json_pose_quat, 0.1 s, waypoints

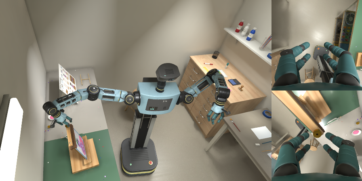R 190 -700 441, -15 28 -95, -44 -88 -19, 40, tips 19 -27 131, 19 30 131, -19 26 131, -19 -26 131. L 340 336 612, 31 0 -95, 26 -96 9, 36, tips 19 26 131, 19 -26 131, -19 -26 131, -19 26 131. Base. Camera 998 -429 1589, -69 17 -70, 13 98 12
{"right": {"position": [0.190, -0.700, 0.441], "rotation": [0.122, -0.963, 0.217, 0.105], "gripper": 0.040, "thumb": [0.019, -0.027, 0.131], "index": [0.019, 0.030, 0.131], "middle": [-0.019, 0.026, 0.131], "ring": [-0.019, -0.026, 0.131]}, "left": {"position": [0.340, 0.336, 0.612], "rotation": [0.023, 0.979, 0.134, 0.154], "gripper": 0.036, "thumb": [0.019, 0.026, 0.131], "index": [0.019, -0.026, 0.131], "middle": [-0.019, -0.026, 0.131], "ring": [-0.019, 0.026, 0.131]}, "base": [0.000, 0.000, 0.000]}

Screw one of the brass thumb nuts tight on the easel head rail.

{"right": {"position": [0.185, -0.698, 0.438], "rotation": [0.121, -0.962, 0.221, 0.108], "gripper": 0.039, "index": [0.019, 0.028, 0.131], "ring": [-0.019, -0.027, 0.131]}, "left": {"position": [0.339, 0.335, 0.611], "rotation": [0.027, 0.978, 0.133, 0.156], "index": [0.019, -0.027, 0.131], "middle": [-0.019, -0.026, 0.132], "ring": [-0.019, 0.026, 0.130]}}
